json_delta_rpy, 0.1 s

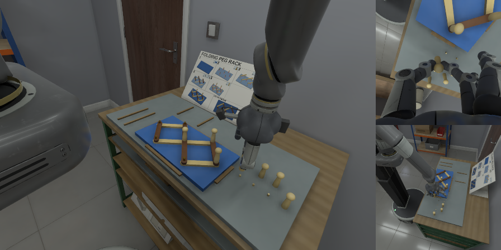R 479 -236 135, 7 2 -100, 95 31 7, 7, tips 0 -16 175, 30 99 174, 0 14 177, -30 98 175. Base. Camera 67 -306 493, 69 46 -56, 59 -80 6

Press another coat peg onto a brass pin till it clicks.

{"arm": {"position": {"x": -6.3, "y": 20.9, "z": 0.1}, "rotation": {"roll": -0.1, "pitch": 0.2, "yaw": -2.2}, "grip": 0.00, "index": {"index_x": 0.0, "index_y": -2.5, "index_z": 1.3}}}
